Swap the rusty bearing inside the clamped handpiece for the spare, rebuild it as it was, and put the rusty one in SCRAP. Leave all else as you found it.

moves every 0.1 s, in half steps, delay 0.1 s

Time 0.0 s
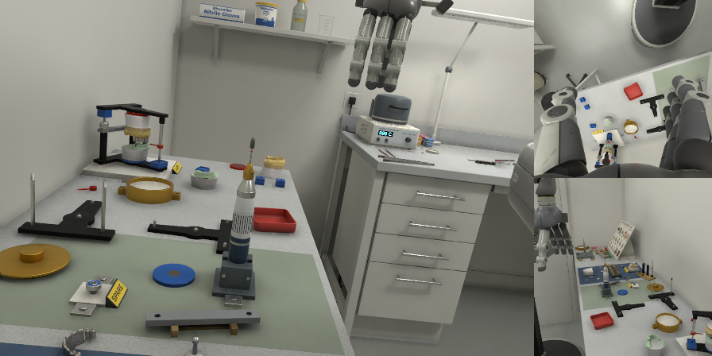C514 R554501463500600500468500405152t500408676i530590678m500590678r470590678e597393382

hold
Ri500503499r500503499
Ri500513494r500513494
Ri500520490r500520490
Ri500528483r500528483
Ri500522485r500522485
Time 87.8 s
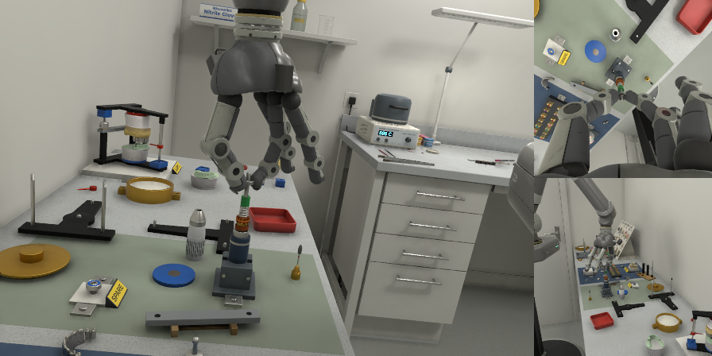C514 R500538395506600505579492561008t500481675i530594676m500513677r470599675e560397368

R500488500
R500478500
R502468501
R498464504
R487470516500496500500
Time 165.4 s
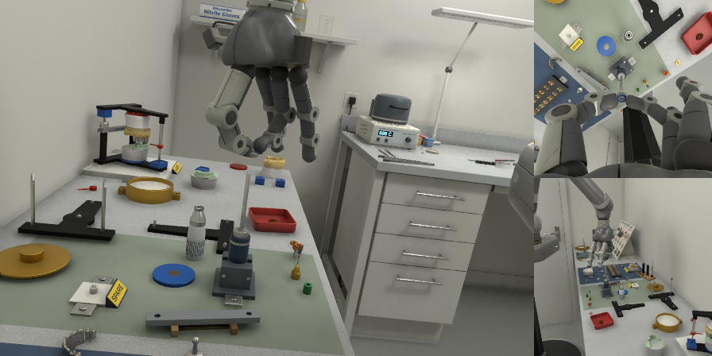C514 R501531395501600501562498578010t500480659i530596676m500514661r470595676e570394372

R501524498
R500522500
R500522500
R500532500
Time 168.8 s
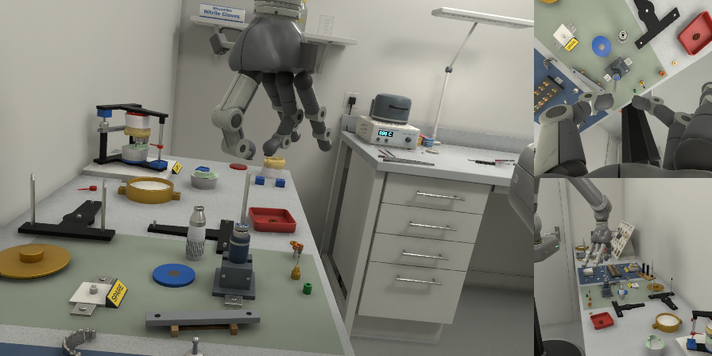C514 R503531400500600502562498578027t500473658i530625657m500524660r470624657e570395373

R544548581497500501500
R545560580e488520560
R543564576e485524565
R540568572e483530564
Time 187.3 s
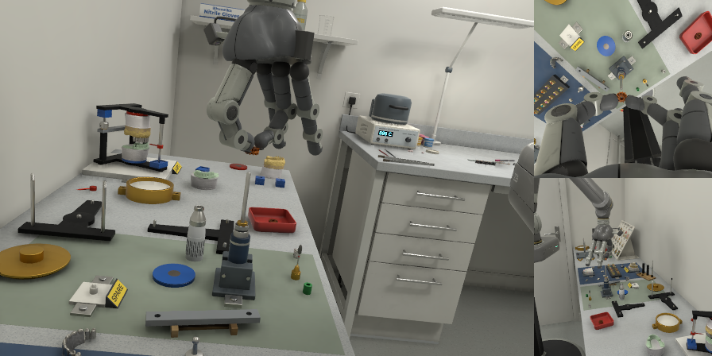C514 R501528395501600501563498578010t500480659i530596676m500514660r470605672e571394372

Rr500498501
hold
hold
Rr500497502
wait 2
R500512500r500500499
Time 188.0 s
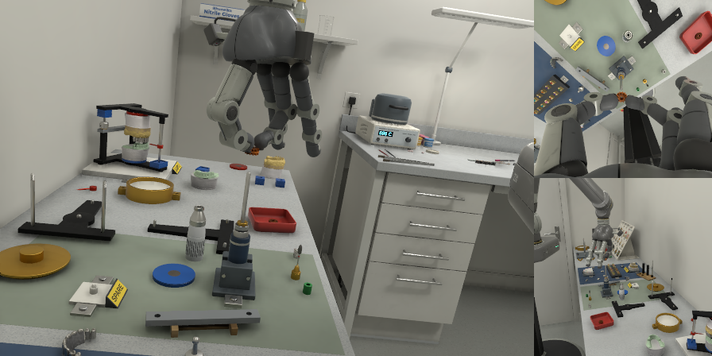C514 R501528395501600501563498578010t500480659i530595676m500514660r470602674e571394372

R500522500
R500526500r500500499
R498524499r500496502
R500522500r500494503
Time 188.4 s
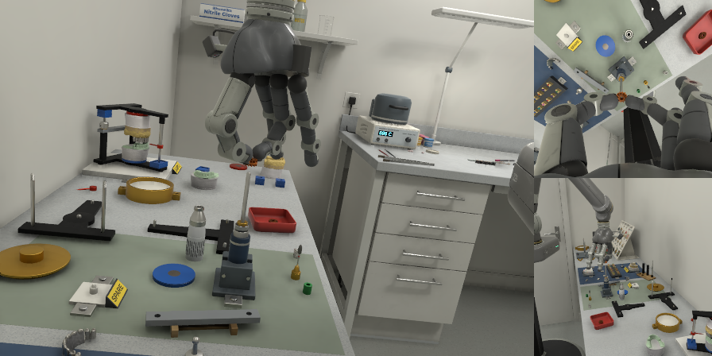C514 R501532395501600501563498578010t500480659i530595676m500514660r470602673e569395373

R500520500
R500530500
R500542500
R500552500e471518528
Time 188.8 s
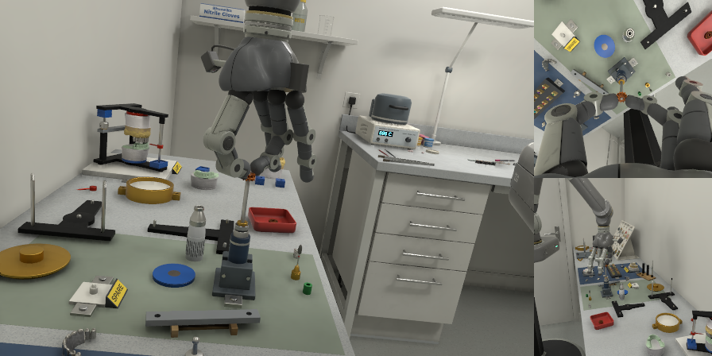C514 R501539395501600501563498578010t500480659i530595676m500514660r470596676e565397376

R500556500
R500556500
R500556500
R500548500
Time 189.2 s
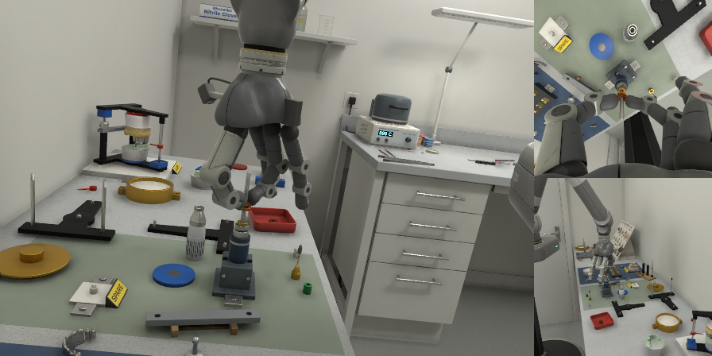C514 R501550395501600501563498578010t500480658i530595676m500514660r470596676e558401381

R500536500
R503520499
R503518499
hold
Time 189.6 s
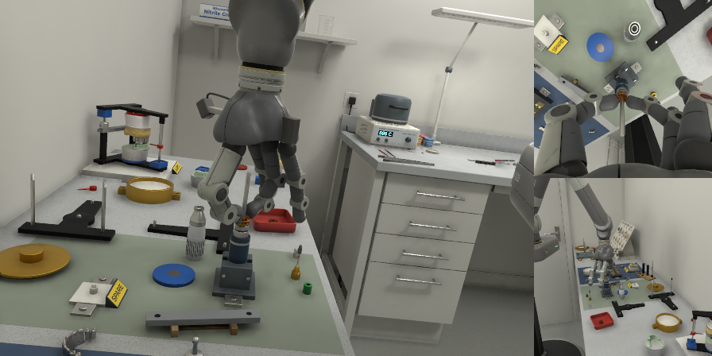C514 R500554395500600502563499578011t500481657i530595676m500515659r470596676e554403382

hold
hold
R503508499t500506498m500490496r500499500
R502502501t500500501m500499500r500499500
R502502501t500498500m500501500r500501500
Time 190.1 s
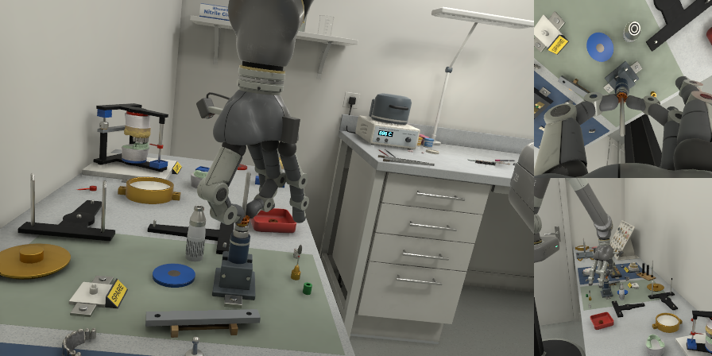C514 R500554395500600501563499578011t500481657i530595676m500515659r470595676e555403382

Rt500497500m500503500r500501500
R502500501t500495500m500505500
Rt500493500i500509496m500507500r500508496
Rt500495500i500519490m500506500r500517490
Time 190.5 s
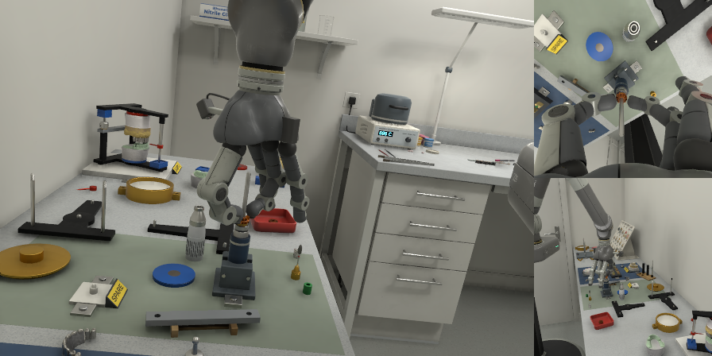C514 R501554396501600501563498578018t500477657i530595676m500518659r470596676e555403382

R501496498t500498500i500520489m500505501r500520487
R500482500i500517488r500516489
R500466500t500500501i500512491r500513490
R500450500i500509493r500509493
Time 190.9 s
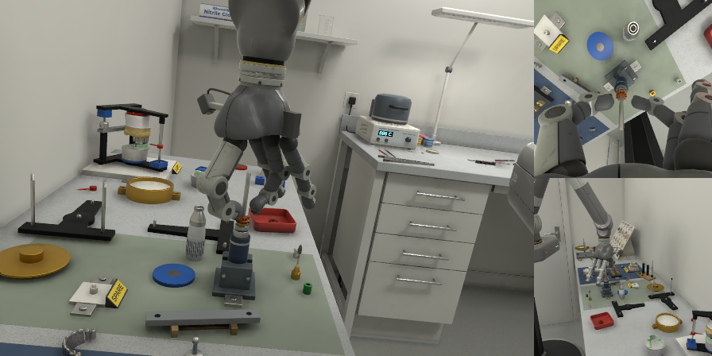C514 R501551395501600501563498578026t500474657i530617664m500524660r470617663e556402382

R500440500
R500436500i500502498
R502440501r500501499
R511454513i500501499
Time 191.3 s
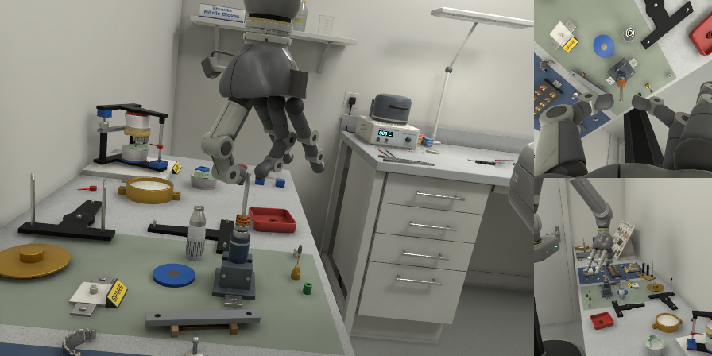C514 R501538395500600502563498578027t500474658i530624658m500524660r470624657e564397376

R523472529498502499500
R538496551500504500500
R551516565501506498500
R557534567501510498500e505508532
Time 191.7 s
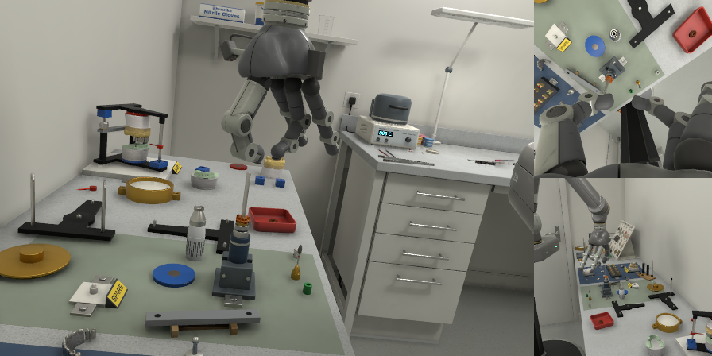C514 R506533402500600502564499577027t500474658i530624657m500524660r470624657e571394374

R555546566501510498500e498512542
R549558561504510497500e485518544
R544566553504510497500
R538576543503510499500
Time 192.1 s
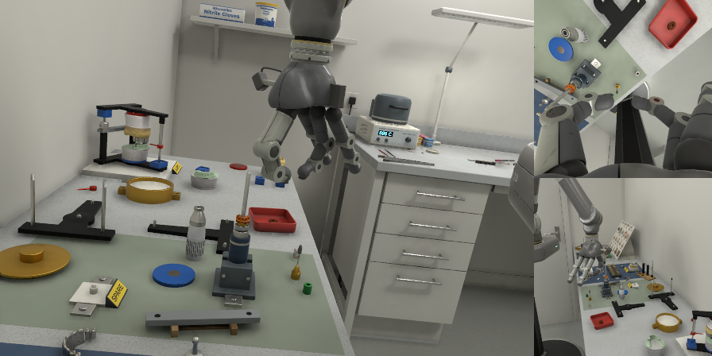C514 R519544417502600502570497571027t500474658i530624657m500524660r470625657e570397383

R532582538503508499500
R523586529503508499500
R515586519503508499500
R507570508503504499500
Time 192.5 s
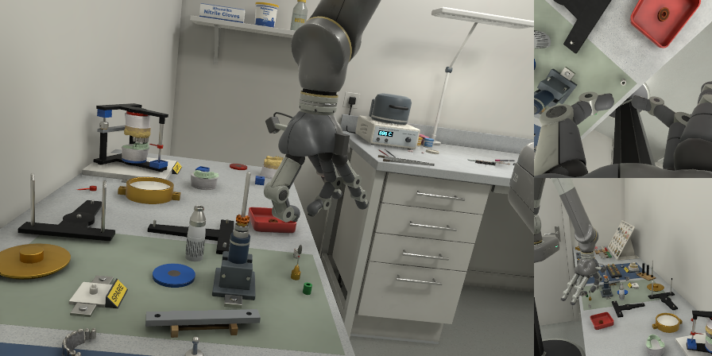C514 R525560424503600503574496567027t500474658i530624657m500524660r470625657e562405395

R504548502
R500524500
hold
hold
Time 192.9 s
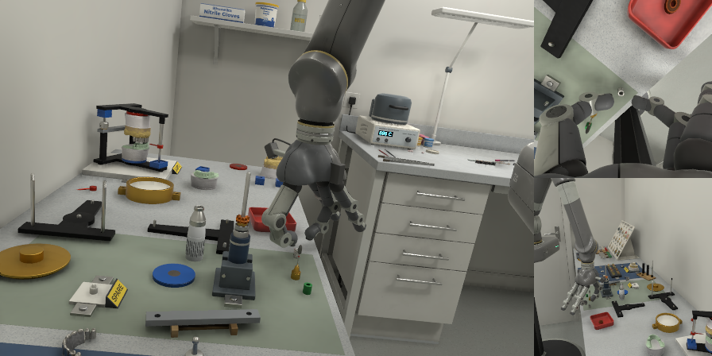C514 R526572426504600503575495566027t500474658i530624657m500524660r470625657e554412400

hold
hold
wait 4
R502518501
R502536501
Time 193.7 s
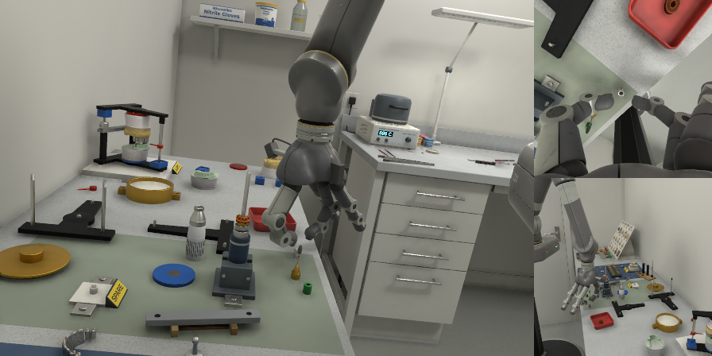C514 R526572426504600504575495566027t500474658i530624657m500524660r470625657e554412400

R500534500
R498522499
R500510500
hold
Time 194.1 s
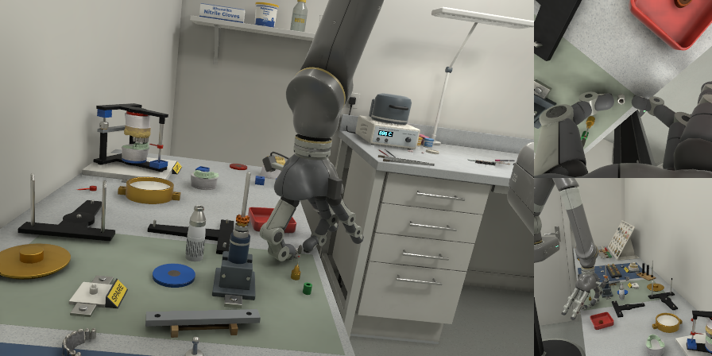C514 R526578426504600503575495566027t500474658i530624657m500524660r470625657e550416402

hold
R500500500
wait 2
Rt500505500m500495500
hold
